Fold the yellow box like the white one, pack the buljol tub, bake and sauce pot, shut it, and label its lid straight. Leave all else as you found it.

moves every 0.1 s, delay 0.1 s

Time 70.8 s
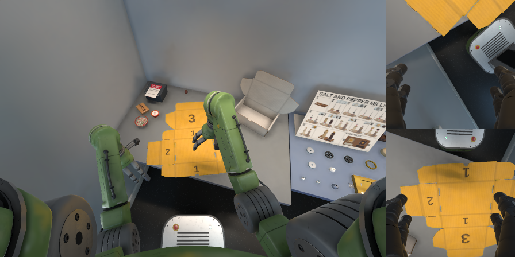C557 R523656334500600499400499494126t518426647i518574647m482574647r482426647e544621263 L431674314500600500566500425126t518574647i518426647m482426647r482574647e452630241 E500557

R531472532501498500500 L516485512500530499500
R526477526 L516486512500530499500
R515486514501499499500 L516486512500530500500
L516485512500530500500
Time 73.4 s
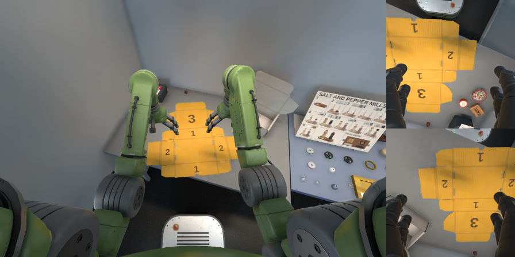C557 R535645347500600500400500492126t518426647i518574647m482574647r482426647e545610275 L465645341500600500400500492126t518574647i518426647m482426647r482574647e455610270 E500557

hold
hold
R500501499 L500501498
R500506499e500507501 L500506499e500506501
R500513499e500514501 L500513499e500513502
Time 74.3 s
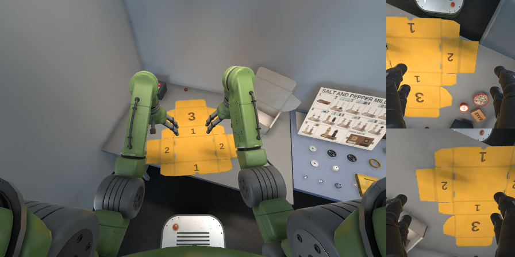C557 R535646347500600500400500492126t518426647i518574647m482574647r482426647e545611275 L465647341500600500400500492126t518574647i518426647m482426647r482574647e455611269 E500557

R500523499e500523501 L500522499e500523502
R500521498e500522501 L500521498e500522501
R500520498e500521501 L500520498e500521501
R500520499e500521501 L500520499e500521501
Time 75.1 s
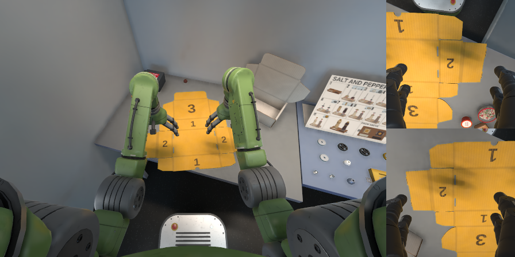C557 R535647347500600500400500492126t518426647i518574647m482574647r482426647e545612275 L465647341500600500400500492126t518574647i518426647m482426647r482574647e455611269 E500557

R500507499e499509502 L500507499e501510502
hold
L500499499
hold
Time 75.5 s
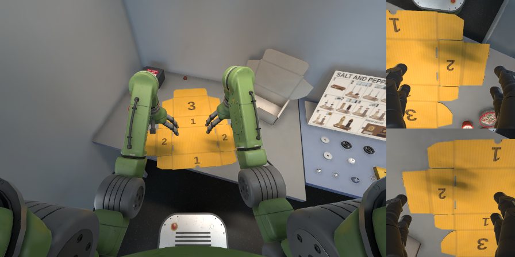C557 R535646347500600500400500492126t518426647i518574647m482574647r482426647e545611275 L465646341500600500400500492126t518574647i518426647m482426647r482574647e455611269 E500557

hold
R500501500 L501502500
R497510503 L505510503
R494521506e498512505 L510520507e503508506
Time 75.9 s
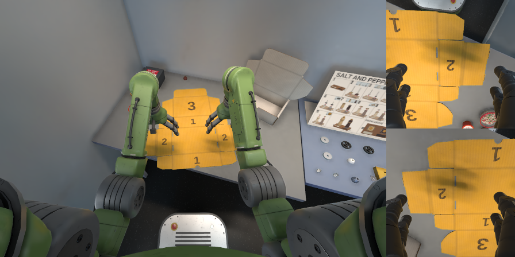C557 R535647347500600500400500492126t518426647i518574647m482574647r482426647e545611276 L466647341500600500400500492126t518574647i518426647m482426647r482574647e455611270 E500557

R492532510e499506503 L515530512e505508508
R490539513e499500501 L518537515e506511510
R489541514501501501500 L519540516
R491541512 L518541514501501500500
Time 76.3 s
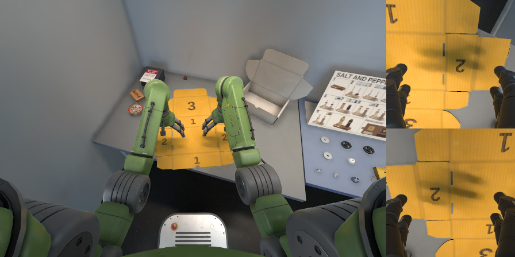C557 R531662352500600499400500492126t518426647i518574647m482574647r482426647e544614277 L472661347500600499400500492126t518574647i518426647m482426647r482574647e457615273 E500557

R495537507 L512539509
R497531502 L506535504
R499520499 L502523500
R500510498 L501511498
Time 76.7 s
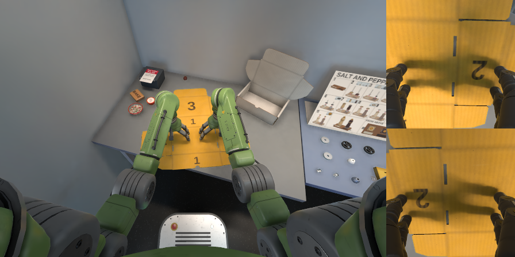C557 R529677355500600499400500492126t518426647i518574647m482574647r482426647e543620279 L476677350499600499400499493126t518574647i518426647m482426647r482574647e459621276 E500557

R500505498 L500505499
R500504499 L500504499
R500504499 L500504499
hold
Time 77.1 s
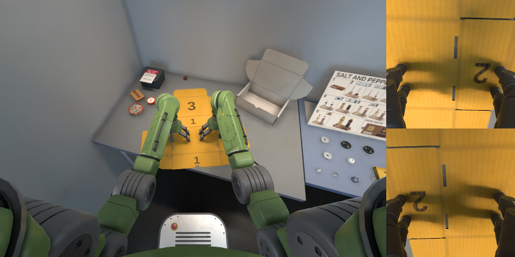C557 R529679355500600500400500492126t518426646i518574647m482574647r482426646e543621280 L477679351500600500400500492126t518574646i518426646m482426646r482574646e459623276 E500557

hold
R503503504500503500500 L502504508499502500500
R505503508500505500500 L504504517499505500500
R506503511499506500500 L505504522500506500500
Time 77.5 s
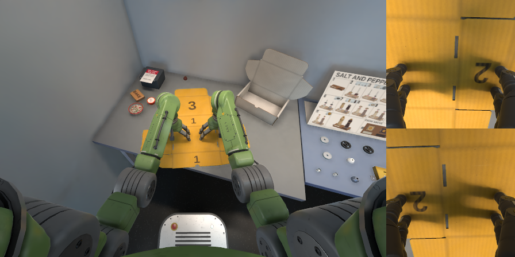C557 R530679357500600501400500495126t518426646i518574647m482574647r482426646e543621281 L477679354500600500400500495126t519575646i518426646m482426646r482575646e459623279 E500557

R506503511499506500500 L505503521500505500500
R504503507 L503503513500503500500t500499501r500498501
R502501502t500501500 L501502504t500498501
R501492499 L500492499
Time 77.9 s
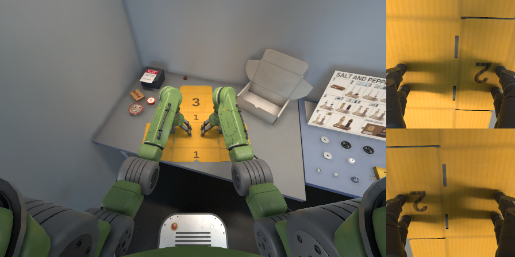C557 R531679360500600500400500501126t519426646i518574646m482574646r482426646e543620284 L479679361500600500400500501126t519575647i518426646m482426646r482575646e461620286 E500557

R501481498 L500482498r500498501
R501473499 L500474499r500499500
R500474498 L500474498t500501500r500501500
R500483499 L499483498
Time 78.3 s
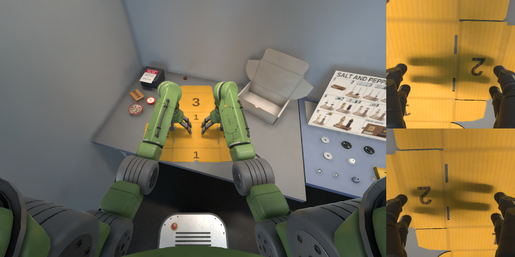C557 R531670359500600500400500501126t518427646i518574647m482574647r482426647e543618283 L479671360500600500400500501126t519573647i518426647m482426647r482573647e461618285 E500557

R500494499
hold
hold
hold
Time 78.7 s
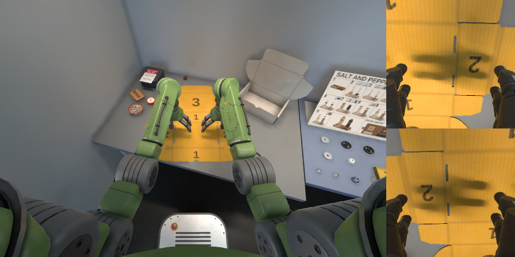C557 R531668360500600500400500501126t518427646i518574647m482574647r482426647e543616284 L479668360500600500400500501126t519574647i518426647m482426647r482575647e461616285 E500557

hold
hold
hold
hold
hold
